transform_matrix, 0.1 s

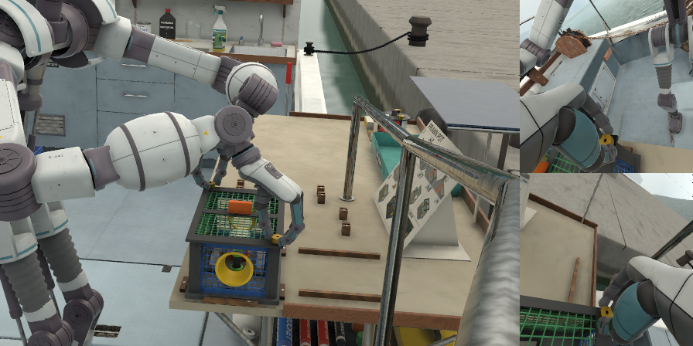R 751 -307 1047, -1 1 -100, 99 -16 -1, 16, tips 21 41 152, 30 78 154, 6 77 154. L 515 -49 1047, 1 -1 -100, 69 73 0, 17, tips 22 -39 153, 30 -77 155, 6 -77 154. Base. Camera 1020 -1632 1659, -22 92 -33, 97 25 6
right matrix: 0.162 0.987 -0.009 0.751 0.987 -0.162 0.013 -0.307 0.012 -0.011 -1.000 1.047; gripper: 0.016; thumb: 0.021 0.041 0.152; index: 0.030 0.078 0.154; middle: 0.006 0.077 0.154
left matrix: -0.725 0.688 0.005 0.515 0.688 0.725 -0.006 -0.049 -0.008 -0.001 -1.000 1.047; gripper: 0.017; thumb: 0.022 -0.039 0.153; index: 0.030 -0.077 0.155; middle: 0.006 -0.077 0.154
base: 0.000 0.000 0.000

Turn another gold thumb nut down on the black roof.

right matrix: 0.629 0.778 -0.005 0.754 0.778 -0.629 -0.001 -0.308 -0.004 -0.003 -1.000 1.047; gripper: 0.001; thumb: 0.022 0.049 0.150; index: 0.030 0.073 0.153; middle: 0.006 0.074 0.153
left matrix: -0.277 0.961 0.004 0.517 0.961 0.277 0.000 -0.051 -0.002 0.004 -1.000 1.047; gripper: 0.002; thumb: 0.022 -0.043 0.152; index: 0.030 -0.072 0.154; middle: 0.006 -0.075 0.153
